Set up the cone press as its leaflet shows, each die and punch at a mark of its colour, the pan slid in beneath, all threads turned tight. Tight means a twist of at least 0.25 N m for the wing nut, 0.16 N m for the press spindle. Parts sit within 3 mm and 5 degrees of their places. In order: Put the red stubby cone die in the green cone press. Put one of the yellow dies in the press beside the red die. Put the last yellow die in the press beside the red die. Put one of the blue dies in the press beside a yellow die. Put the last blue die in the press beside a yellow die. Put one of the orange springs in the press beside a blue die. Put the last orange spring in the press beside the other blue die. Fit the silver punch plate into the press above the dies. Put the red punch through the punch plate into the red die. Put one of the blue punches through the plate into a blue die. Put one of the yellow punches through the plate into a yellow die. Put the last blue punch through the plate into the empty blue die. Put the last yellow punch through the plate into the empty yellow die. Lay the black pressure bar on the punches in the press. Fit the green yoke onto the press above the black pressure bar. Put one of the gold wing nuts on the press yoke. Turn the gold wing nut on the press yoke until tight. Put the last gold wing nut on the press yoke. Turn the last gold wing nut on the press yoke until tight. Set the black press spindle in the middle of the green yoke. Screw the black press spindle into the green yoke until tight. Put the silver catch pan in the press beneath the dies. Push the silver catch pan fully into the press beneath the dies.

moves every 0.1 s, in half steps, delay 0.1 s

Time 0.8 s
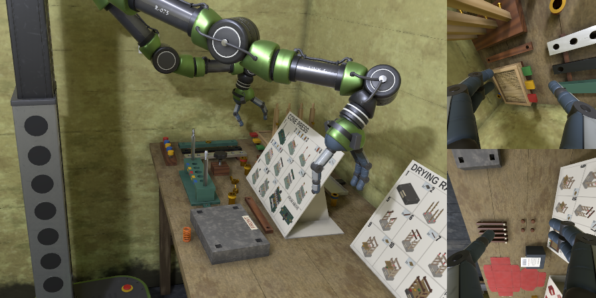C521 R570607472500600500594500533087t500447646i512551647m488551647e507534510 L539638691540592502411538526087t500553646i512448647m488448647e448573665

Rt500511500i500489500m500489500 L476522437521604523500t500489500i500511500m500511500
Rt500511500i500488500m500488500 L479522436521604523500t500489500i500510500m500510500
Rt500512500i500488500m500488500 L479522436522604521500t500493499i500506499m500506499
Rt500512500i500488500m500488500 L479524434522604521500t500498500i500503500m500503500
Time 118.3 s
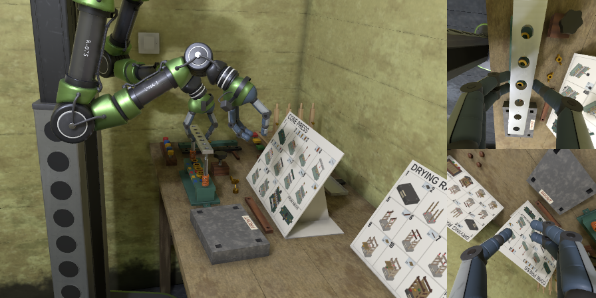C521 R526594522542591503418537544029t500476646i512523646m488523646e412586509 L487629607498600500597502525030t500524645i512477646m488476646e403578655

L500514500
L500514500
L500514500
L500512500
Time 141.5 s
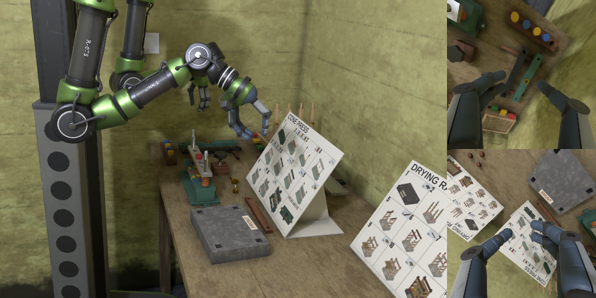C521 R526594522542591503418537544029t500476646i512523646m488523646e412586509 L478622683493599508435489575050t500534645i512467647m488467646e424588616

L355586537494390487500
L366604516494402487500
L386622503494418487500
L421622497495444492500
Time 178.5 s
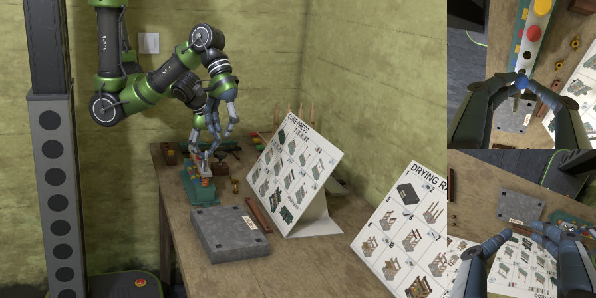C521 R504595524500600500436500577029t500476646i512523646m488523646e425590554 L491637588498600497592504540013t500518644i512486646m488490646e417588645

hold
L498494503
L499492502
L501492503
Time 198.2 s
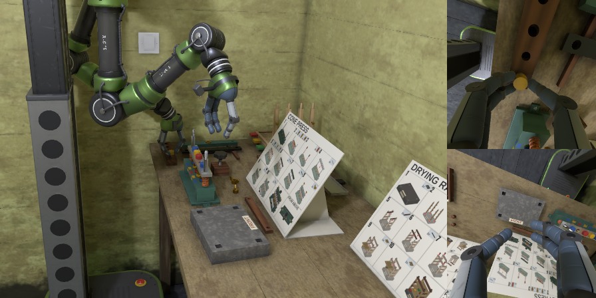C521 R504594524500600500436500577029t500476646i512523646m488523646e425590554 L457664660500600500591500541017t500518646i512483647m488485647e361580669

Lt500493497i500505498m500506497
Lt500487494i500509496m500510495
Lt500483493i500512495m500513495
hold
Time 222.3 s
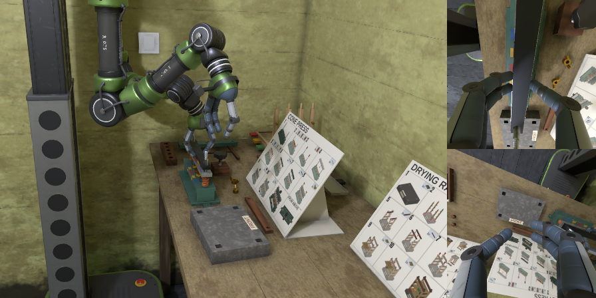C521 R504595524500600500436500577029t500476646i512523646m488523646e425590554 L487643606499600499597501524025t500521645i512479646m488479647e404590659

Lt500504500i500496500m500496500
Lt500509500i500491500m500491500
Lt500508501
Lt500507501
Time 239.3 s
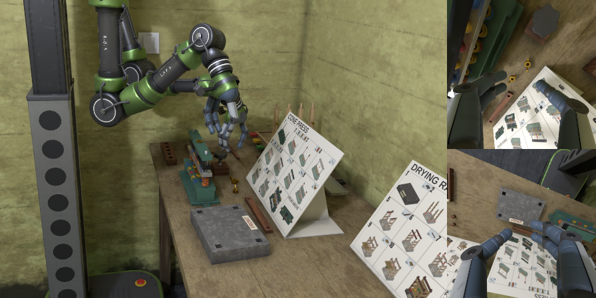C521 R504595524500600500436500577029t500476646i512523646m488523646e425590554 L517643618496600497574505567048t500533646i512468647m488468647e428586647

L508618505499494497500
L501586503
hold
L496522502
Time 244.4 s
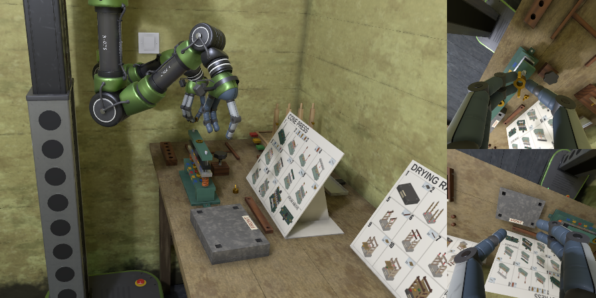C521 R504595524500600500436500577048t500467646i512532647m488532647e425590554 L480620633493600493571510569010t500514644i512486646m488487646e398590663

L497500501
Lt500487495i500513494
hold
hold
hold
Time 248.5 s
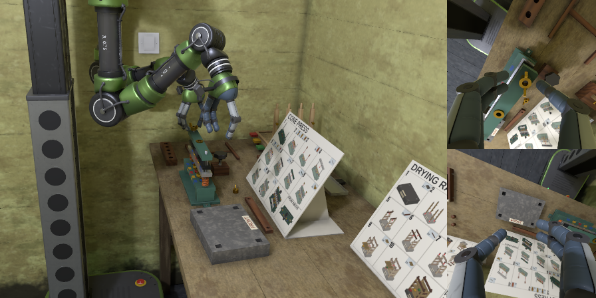C521 R504595524500600500436500577048t500467646i512532647m488532647e425590554 L479627633499600499575501566045t500533645i512471647m488471646e394590665

Lt500499500
hold
hold
L505500482
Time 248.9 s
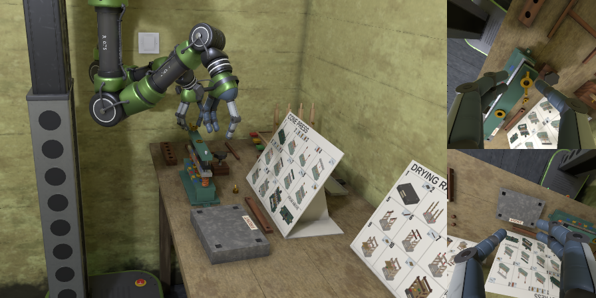C521 R504595524500600500436500577048t500467646i512532647m488532647e425590554 L478626632500600500575500566044t500531645i512470647m488470646e394590666

L510500466
L503500452
L488498449
L465500458
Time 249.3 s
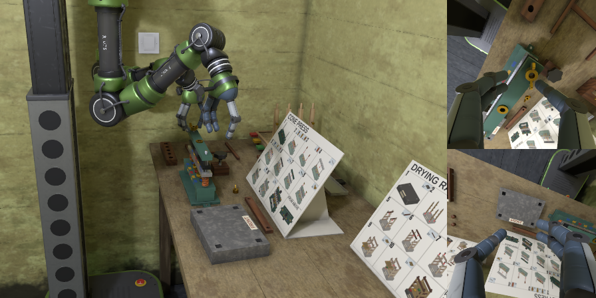C521 R504595524500600500436500577048t500467646i512532647m488532647e425590554 L479627627500600500575500566044t500531645i512470647m488470646e397590665

L448498473
L440500497
L443500522t500496500
L457500544
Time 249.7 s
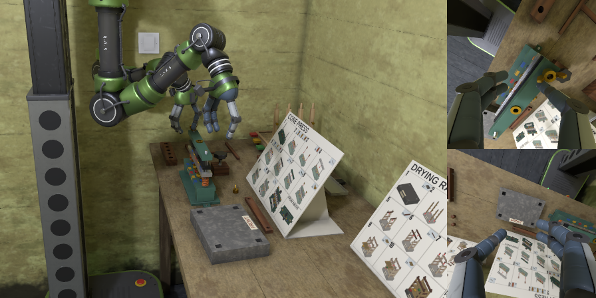C521 R504595524500600500436500577048t500467646i512532647m488532647e425590554 L473627623501600500575499566046t500534646i512470647m488470646e396590666

L476500559
L504500560
L527502553t500501500
L546500535
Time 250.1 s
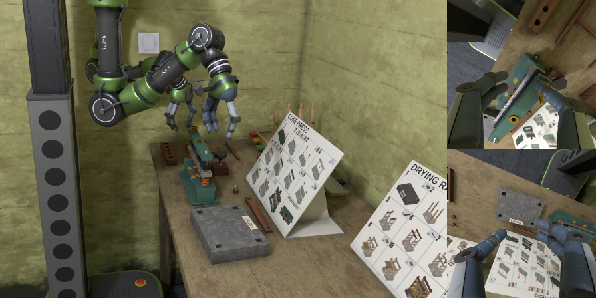C521 R503594524500600500436500577048t500467646i512532647m488532647e425590554 L469627631500600500575500566040t500528645i512470647m488470646e389589671

L556500513t500504500
L555500485
L546500463t500505500
L522500448
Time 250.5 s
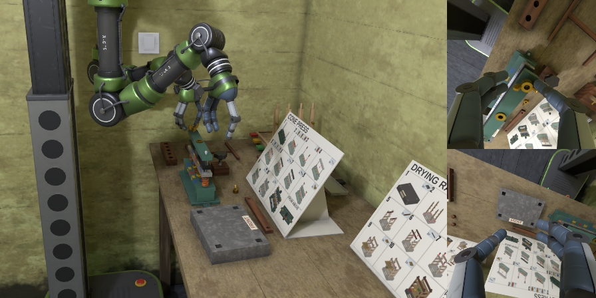C521 R504595524500600500436500577048t500467646i512532647m488532647e425590554 L478627632500600500575500566043t500531645i512470647m488470646e394590666

L499500442
L474500448
L454500461
L443498485t500497500
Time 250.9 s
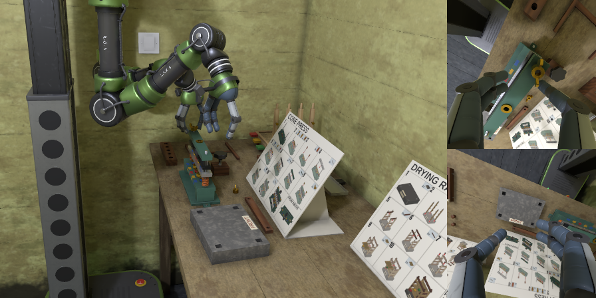C521 R504595524500600500436500577048t500467646i512532647m488532647e425590554 L478627625500600500575500566048t500535645i512470647m488470646e398590664

L440500509t500496500
L449500534t500494500
L462500554
L489500562t500497500
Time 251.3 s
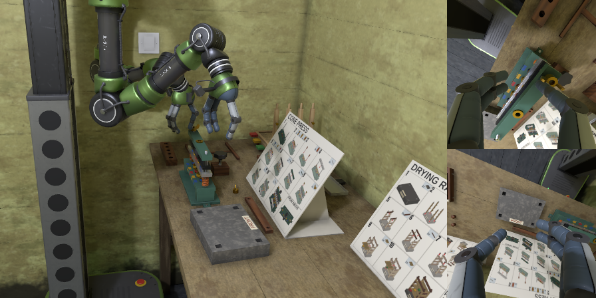C521 R504595524500600500436500577048t500467646i512532647m488532647e425590554 L470627625501600500575500566044t500532646i512470647m488470646e393589669

L511500560
L536502544
L553502525t500503500
L559500498
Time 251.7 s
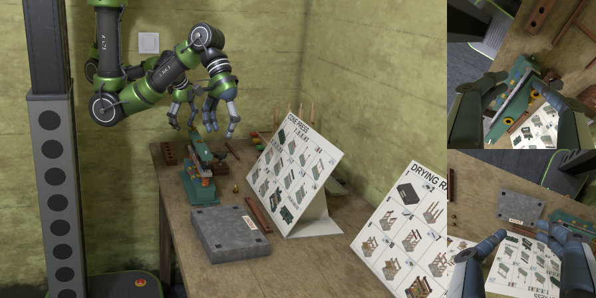C521 R503594524500600500436500577048t500467646i512532647m488532647e425590554 L471627634500600500575500566040t500527645i512470647m488470646e389589670

L552500474t500504501
L534500455t500504501
L513500444t500504501
L485500445t500502500
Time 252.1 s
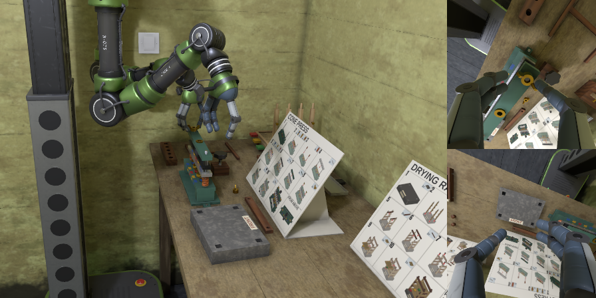C521 R504595524500600500436500577048t500467646i512532647m488532647e425590554 L479627629500600500575500566045t500533646i512470647m488470646e396590665

L464500453
L448500473t500498499
L439500494
L444500521t500495499
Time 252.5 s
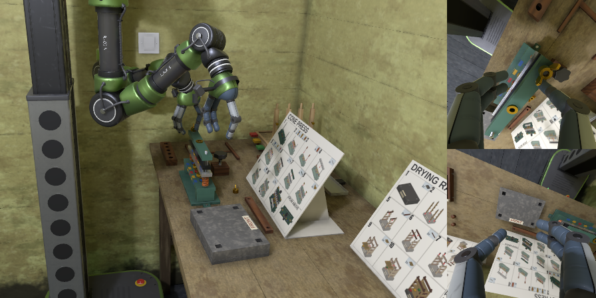C521 R504595524500600500436500577048t500467646i512532647m488532647e425590554 L475627623501600500575499566049t500536646i512470647m488470646e397590665

L454500542t500494499
L474500559
L497500563
L525500554
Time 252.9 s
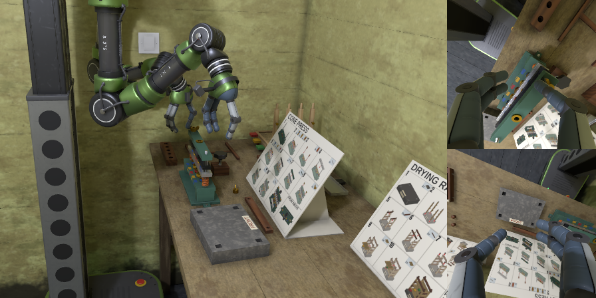C521 R504595524500600500436500577048t500467646i512532647m488532647e425590554 L469627628500600500575500566041t500529645i512470647m488470646e391589671

L544502538t500502501
L556500513t500503501
L558500488t500504502
L544500464t500505501
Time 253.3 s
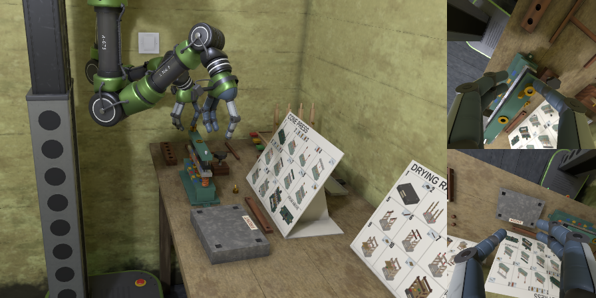C521 R503594524500600500436500577048t500467646i512532647m488532647e425590554 L475628634500600500575500566040t500528645i512470647m488470646e390589669

L528500449
L501500443t500503500
L477500447
L456500462
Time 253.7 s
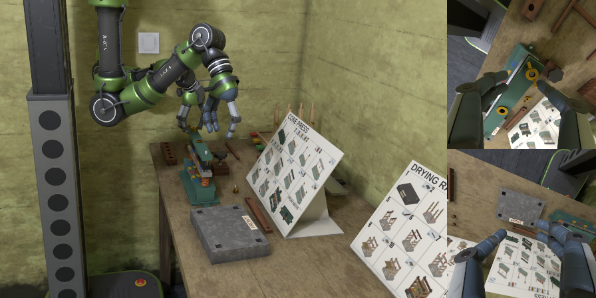C521 R504595524500600500436500577048t500467646i512532647m488532647e425590554 L479628627500600500575500566047t500534646i512470647m488470646e397590664

L441500481t500498500
L441500507t500496500
L447500530t500494500
L462500552t500494499
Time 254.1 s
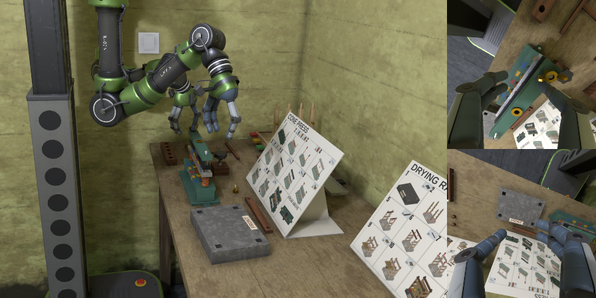C521 R504595524500600500436500577048t500467646i512532647m488532647e425590554 L472628623501600500575499566046t500534646i512470647m488470646e395590667

L484500561
L511500560
L534502551
L549500524t500503500
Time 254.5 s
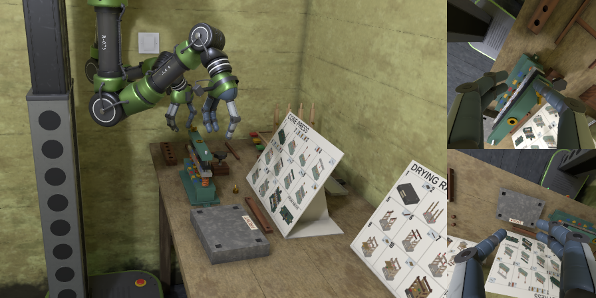C521 R503594524500600500436500577048t500467646i512532647m488532647e425590554 L470628632500600500575500566040t500527645i512470647m488470646e389588671

L555500500t500504501
L545500474t500505501
L533500460t500505501
L518500464
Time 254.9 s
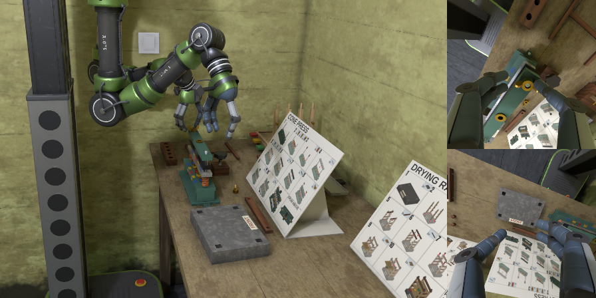C521 R504595524500600500436500577048t500467646i512532647m488532647e425590554 L477628632500600500575500566043t500530645i512470647m488470646e392589667

Lt500502500
hold
Lt500499500
Lt500498500
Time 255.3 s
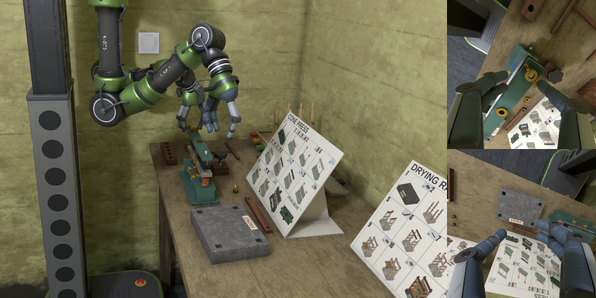C521 R504595524500600500436500577048t500467646i512532647m488532647e425590554 L479628629500600500575500566047t500534646i512470647m488470646e396590665

Lt500497500
hold
L496498495t500496499
L497498491t500496499
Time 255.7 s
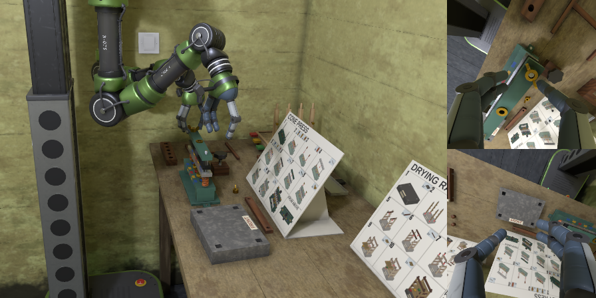C521 R504595524500600500436500577048t500467646i512532647m488532647e425590554 L479628628500600500575500566046t500533646i512470647m488470646e396590665

L494498487t500496499
L493500486t500496499
L490500486
L490500486
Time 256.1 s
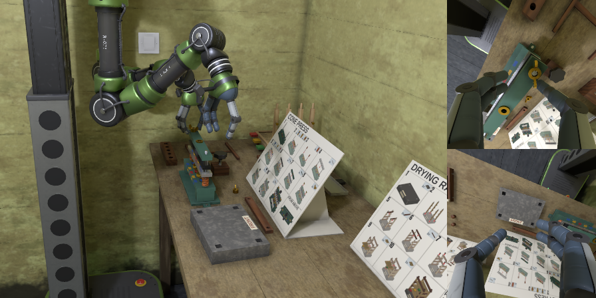C521 R504595524500600500436500577048t500467646i512532647m488532647e425590554 L479628627500600500575500566045t500532645i512470647m488470646e397590664

L489498488t500496500
L486498489
L486498489
L483500489t500494499
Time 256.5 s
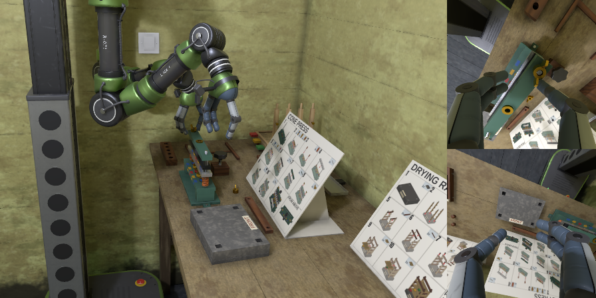C521 R504595524500600500436500577048t500467646i512532647m488532647e425590554 L478628625500600500575500566045t500533646i512470647m488470646e397590665

L484500492
L482500495t500494499
L481500497t500493499
L478500498t500492499
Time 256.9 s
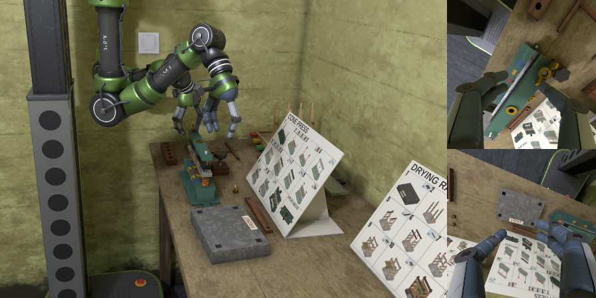C521 R504595524500600500436500577048t500467646i512532647m488532647e425590554 L476628624501600500575500566047t500534646i512470647m488470646e397590665

L477500499t500491498
L476500501t500489498
L475500505
L474500507t500486498
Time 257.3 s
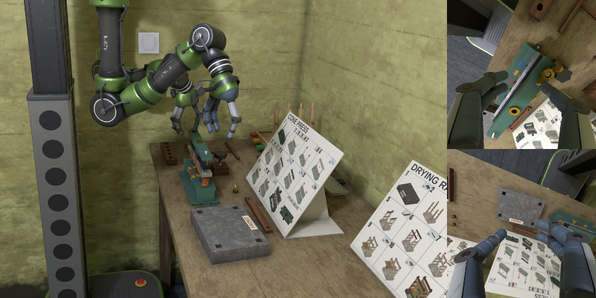C521 R504595524500600500436500577048t500467646i512532647m488532647e425590554 L474628623501600500576499565049t500537646i512470647m488470646e396590666

L494498501500500500500t500484497
L497498501t500483497
Lt500482496
Lt500483496
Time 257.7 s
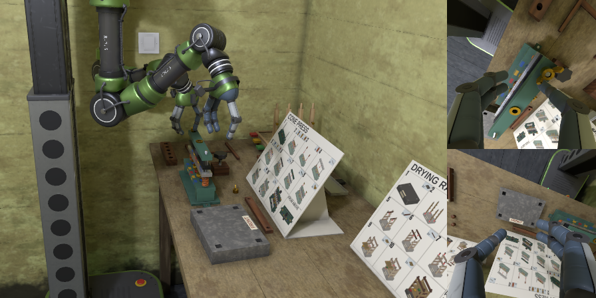C521 R504595524500600500436500577048t500467646i512532647m488532647e425590554 L475628623501600500576499565047t500535646i512470647m488470646e395590667

Lt500483496
Lt500483496
Lt500483496
Lt500483496
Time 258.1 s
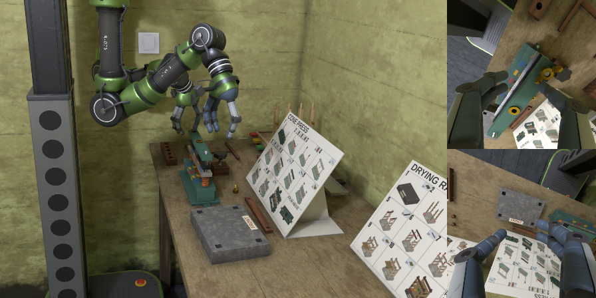C521 R504595524500600500436500577048t500467646i512532647m488532647e425590554 L475628624501600500576499565044t500532645i512470647m488470646e395590666

hold
hold
Lt500483496
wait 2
R501512527500490500500 L494482501
R509528560500478500500 L499462502
R517548599502464501500 L499436502
R523560627502454501500 L496418502t500488497
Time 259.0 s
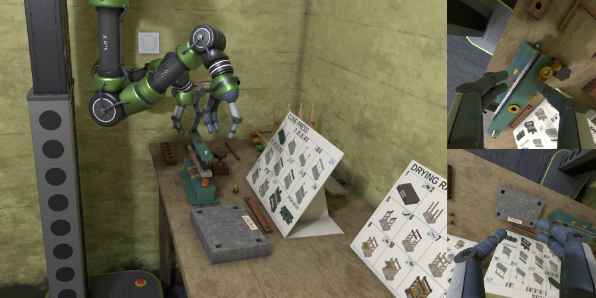C521 R505596527499600500433500575048t500467646i512532647m488532647e424590554 L476626623501600499576499565039t500527645i512470647m488470646e396590666

R527568646502448501500 L498416503t500502501
R532574657502446501500 L501424503t500512503
R535576659502444501500 L501448503t500514503
R534578658503444502500 Lt500510502
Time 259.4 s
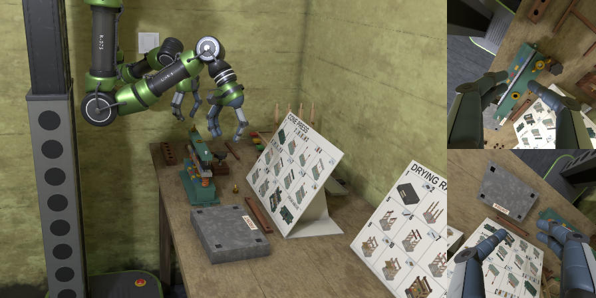C521 R509606548498600500417499555048t500467646i512532647m488532647e419589552 L475614624501600500576499565033t500521644i512470647m488470646e399590663

R531578658503444502500
R529580657503444502500
R528588652503446502500 Lt500501500
R526600643503450502500
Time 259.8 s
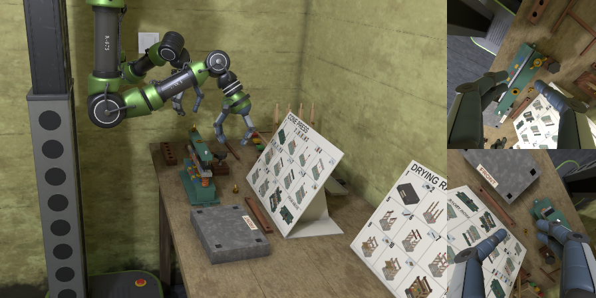C521 R514618572497600499404497528048t500467646i512532647m488532647e422590550 L475610624501600500576499565043t500530645i512470647m488470646e400590662

R524618625504456500500
R520634606504462500500
R515648579503472499500
R509654556503480499500
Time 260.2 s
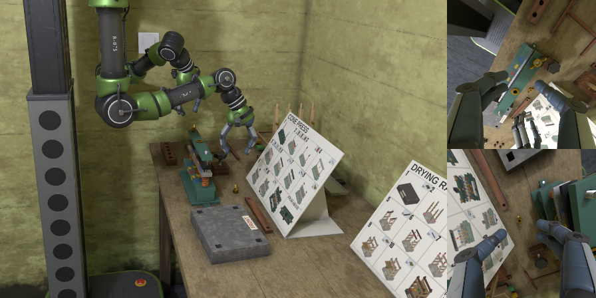C521 R519636592495600499400495504048t500467646i512532647m488532647e429590552 L475610624501600500576499565043t500531645i512470647m488470646e401590662

R504640534
R501616517
R500574507
R499540502
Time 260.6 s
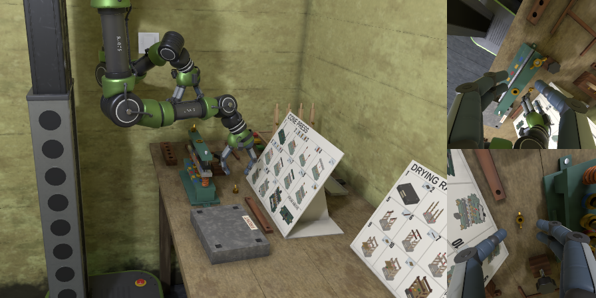C521 R520658599495600499400495495048t500467646i512532647m488532647e432590554 L475610624501600500576499565043t500531645i512470647m488470646e400590662

R497516501501498498500
R498504499
hold
hold
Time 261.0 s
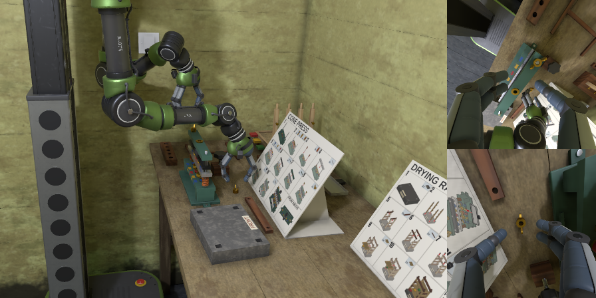C521 R520663599496600499400496494048t500467646i512532647m488532647e433590555 L475610624501600500576499565043t500531645i512470647m488470646e400590662

hold
hold
L498498499
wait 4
R498500499 L498500499
hold
hold
R497522501500502500500t500505500i500495500m500495500
R496544502500504500500
